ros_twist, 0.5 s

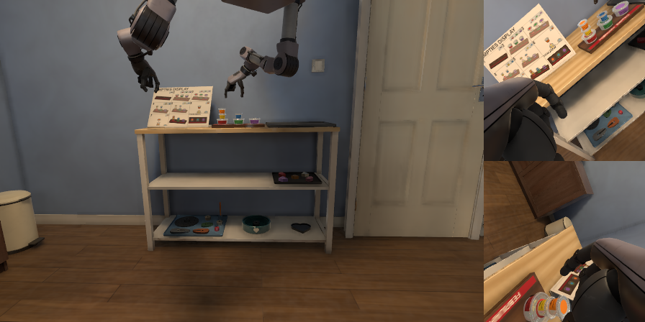R 455 -198 990, 40 -18 -90, 43 90 1, 54, tips 15 -1 124, 25 93 126, 5 44 74, -11 40 66, -27 38 60. L 391 299 995, 0 0 -100, -71 71 0, 36, tips 15 -11 114, 24 -81 115, 5 -44 74, -11 -40 66, -27 -38 59. Base. Camera -810 666 913, 79 -57 -20, -59 -81 -2

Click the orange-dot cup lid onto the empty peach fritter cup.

right_twist: {linear: {x: -0.003, y: 0.000, z: 0.002}, angular: {x: -0.01, y: -0.01, z: 0.00}}
right_gripper: {position: 0.054}
right_thumb: {thumb_x: 0.000, thumb_y: 0.000, thumb_z: 0.000}
right_index: {index_x: 0.000, index_y: 0.000, index_z: 0.000}
right_middle: {middle_x: 0.000, middle_y: 0.000, middle_z: 0.000}
right_ring: {ring_x: 0.000, ring_y: 0.000, ring_z: 0.000}
right_little: {little_x: 0.000, little_y: 0.000, little_z: 0.000}
left_twist: {linear: {x: 0.000, y: 0.000, z: 0.000}, angular: {x: 0.00, y: 0.00, z: 0.00}}
left_gripper: {position: 0.036}
left_thumb: {thumb_x: 0.000, thumb_y: 0.000, thumb_z: 0.000}
left_index: {index_x: 0.000, index_y: 0.000, index_z: 0.000}
left_middle: {middle_x: 0.000, middle_y: 0.000, middle_z: 0.000}
left_ring: {ring_x: 0.000, ring_y: 0.000, ring_z: 0.000}
left_little: {little_x: 0.000, little_y: 0.000, little_z: 0.000}
cmd_vel: {linear: {x: 0.000, y: 0.000}, angular: {z: 0.000}}
